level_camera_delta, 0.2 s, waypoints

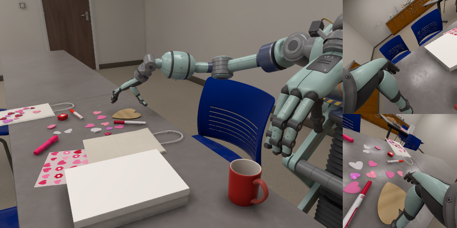R -194 430 1181, 1 100 -3, -94 2 34, 96, tips 15 -35 108, 21 128 109, 4 129 110, -13 129 106. L 206 203 413, 0 100 0, 86 0 51, 96, tips 15 12 123, 21 -106 124, 4 -106 125, -13 -107 122. Camera 480, 0 37 93, 100 1 0

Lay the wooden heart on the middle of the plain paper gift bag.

R495527497500500500500t500500500i500500500m500500500r500500500 L500500500
